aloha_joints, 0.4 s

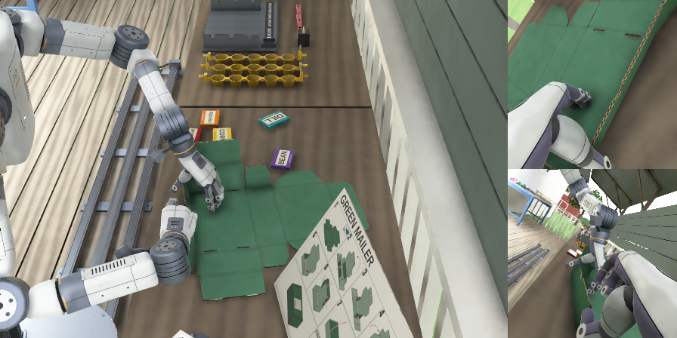R joints 1 41 -3 99 113 -75 -75, 427 -214 107, 6 60 -80, 19 78 60, 27, tips 16 18 107, 16 76 108, 6 44 74, -10 40 66, -21 39 60. L joints 68 20 -96 95 50 -63 51, 491 -17 30, -21 13 -97, -82 52 25, 96, tips 15 13 123, 21 -105 125, 5 -100 125, -13 -107 121, -28 -105 102. Torso joints 690. Base. Camera 408 -1395 1135, 14 79 -59, 98 -18 -1
[1.182, 0.357, -1.672, 1.651, 0.876, -1.106, 0.883, 1.00, 0.015, 0.013, 0.123, 0.021, -0.105, 0.125, 0.005, -0.100, 0.125, -0.013, -0.107, 0.121, -0.028, -0.105, 0.102, 0.012, 0.710, -0.048, 1.726, 1.969, -1.306, -1.314, 0.29, 0.016, 0.018, 0.107, 0.016, 0.076, 0.108, 0.006, 0.044, 0.074, -0.010, 0.040, 0.066, -0.021, 0.039, 0.060, 0.690, 0.000, 0.000, 0.000]

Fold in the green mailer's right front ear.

[1.166, 0.345, -1.680, 1.602, 0.882, -1.085, 0.856, 1.00, 0.016, 0.012, 0.123, 0.021, -0.106, 0.125, 0.003, -0.112, 0.125, -0.013, -0.106, 0.122, -0.028, -0.105, 0.102, 0.075, 0.639, -0.069, 1.516, 2.068, -1.497, -1.565, 0.29, 0.016, 0.017, 0.107, 0.016, 0.076, 0.108, 0.006, 0.044, 0.075, -0.010, 0.040, 0.066, -0.021, 0.039, 0.060, 0.689, 0.000, 0.000, 0.000]
